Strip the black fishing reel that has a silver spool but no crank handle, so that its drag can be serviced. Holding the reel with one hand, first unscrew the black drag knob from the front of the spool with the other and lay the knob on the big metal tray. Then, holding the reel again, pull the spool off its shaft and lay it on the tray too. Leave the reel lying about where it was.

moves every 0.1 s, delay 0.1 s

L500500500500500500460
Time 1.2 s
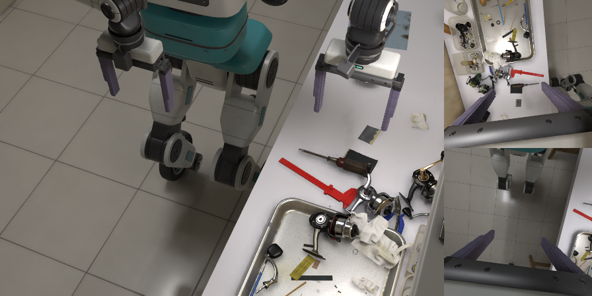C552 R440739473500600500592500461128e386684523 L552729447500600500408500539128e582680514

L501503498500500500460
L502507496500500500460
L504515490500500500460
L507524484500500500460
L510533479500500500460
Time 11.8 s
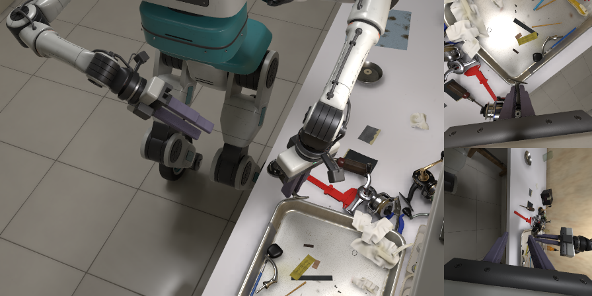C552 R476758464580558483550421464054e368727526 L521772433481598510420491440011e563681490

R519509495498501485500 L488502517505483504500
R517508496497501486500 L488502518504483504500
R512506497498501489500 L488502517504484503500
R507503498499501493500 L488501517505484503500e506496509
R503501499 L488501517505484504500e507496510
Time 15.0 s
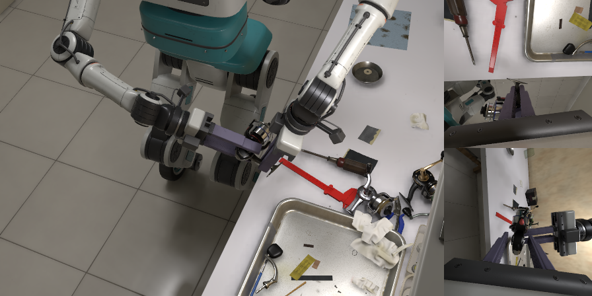C552 R504769457590539481531411465043e390746523 L508775452462592507475497403011e573679502

R500500500500500500467
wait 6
L500500500500500500519
hold
hold
hold
hold
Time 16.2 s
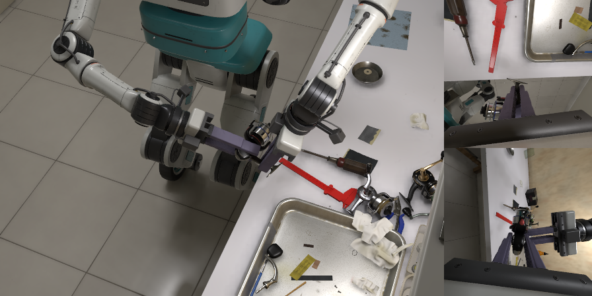C552 R504770457590539481531411465031e390746523 L508775452462592507475497403011e573679502

hold
L501497500
L504491500
L508481499500500500509
L513471498500500501500
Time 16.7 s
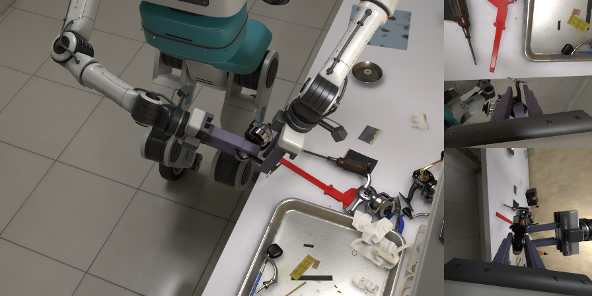C552 R504770457590539481531411465031e390746523 L509772452462592507475497403039e574678503

L520464497501501505500e512502518
L526461496502502510500e520518518
R500499500501500500500 L524466496500507511500e523530514
R500499500503501499500 L517477498494514510500
R500499500507502497500 L509486500488522507500
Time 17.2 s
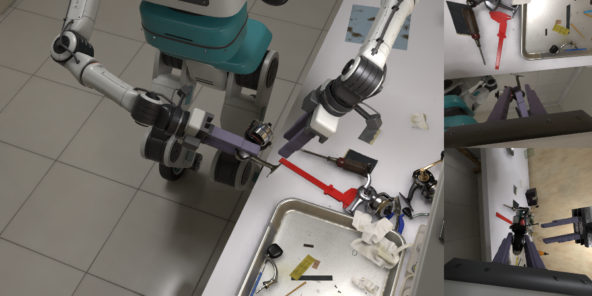C552 R504769457590539481531412465031e390746523 L519755450451587510471494404039e583685511

R500499501511503495500 L503492501484528506500
R500499501514504494500 L500494501480532506500
R500500500517505493500 L499494502478536506500
R500499500519506493500 L499494503476538506500e503520497
R500499501520506493500 L500495502475538506500e502514499
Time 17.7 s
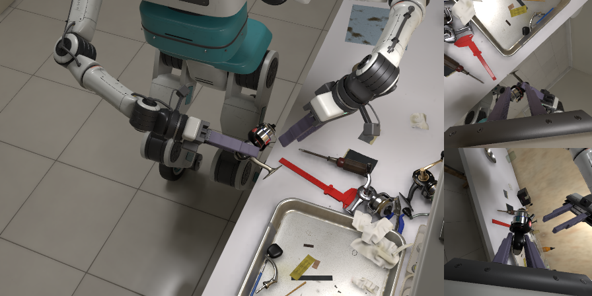C552 R504769457593533484518421441031e391748524 L522749450444582512426458448039e587698512

R500499501519506492500 L500493502474537507500e502515499
R500499500519506492500 L499493502474537507500e502526497
R499499499519505492500 L499494502474537507500e501528494
R500499500519505492500 L499495502474537507500e499516495
R500498501519506492500 L499494503473537507500e501502499
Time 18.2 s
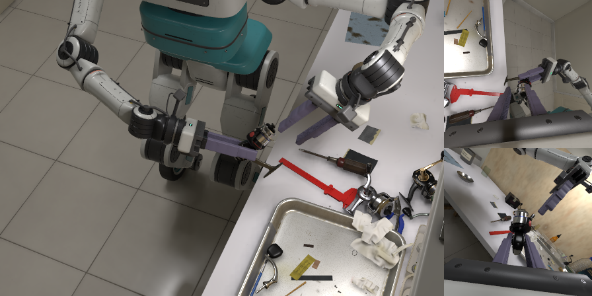C552 R504769457596524484499447415031e391752526 L521745451441580512426440531039e588710510

R500498500519506493500e497503503 L499493503473536508500e501495503
R500499500519506493500 L500493502473535508500e501494503
R500499500519505492500 L500494501474532507500
R500499500518505492500 L499495502477528506500
R499499499516505494500 L499496502481524505500
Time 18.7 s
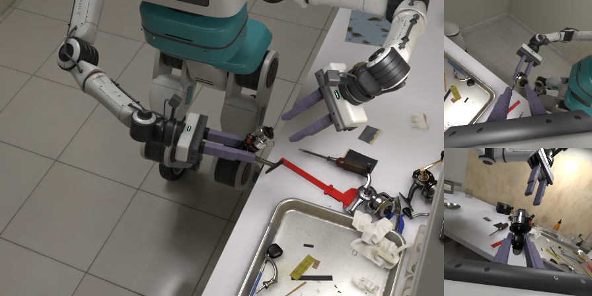C552 R504769457597516481483482403031e391755528 L521742452437577513476465590039e589709511

R500500500512504495500 L496501502485520504500
R500500500507502496500 L491507502488515503500
R500499500504501498500 L489511503492509502500
L490512503497504501500
L492509502
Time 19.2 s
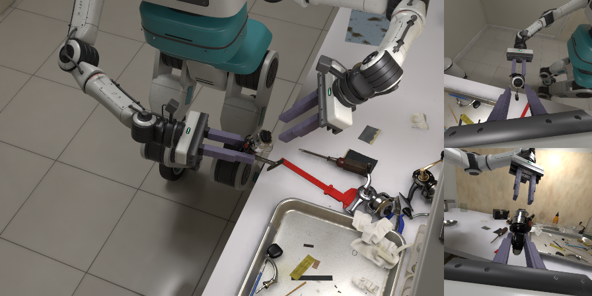C552 R504768457597512478478500403031e390757529 L517745454436576514506486599039e589708512

hold
hold
hold
hold
L497502500500500498500
L493504501500500497500
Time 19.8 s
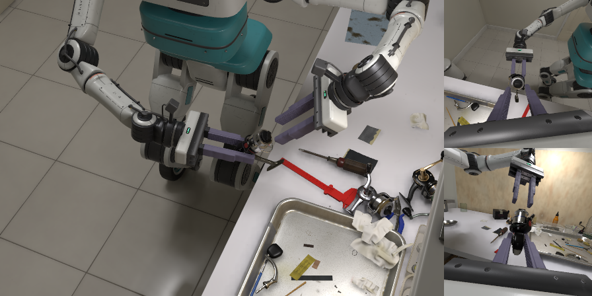C552 R504769457597512478478500403031e390757529 L516746454436575515506486599039e589709512

L490506501499500497500
L489508501499500497500
L490508501500500497500
L493508501
L495507502
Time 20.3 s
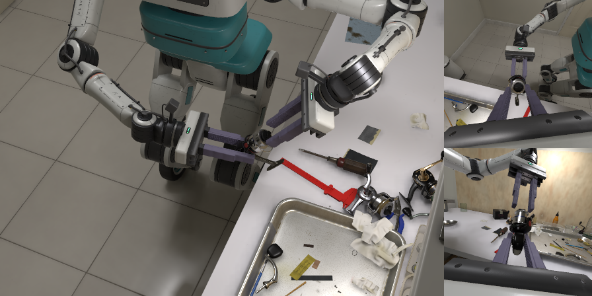C552 R504768457597512478478500403031e390757529 L511750455441579514505486599039e587716508

L496506502
hold
hold
hold
L500500500499500500461
